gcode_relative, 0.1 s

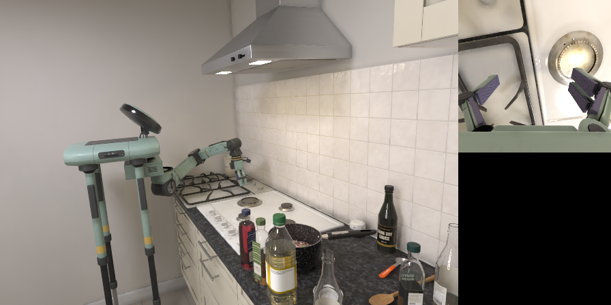R 685 -71 1009, 11 -2 -99, -9 -100 1, 120. Base. Camera 98 -1693 1524, 30 94 -18, 95 -32 -6

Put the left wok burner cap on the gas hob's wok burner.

G91 G1 X7.8 Y21.1 Z0.0 A0.1 B-0.1 C1.4 S120.0
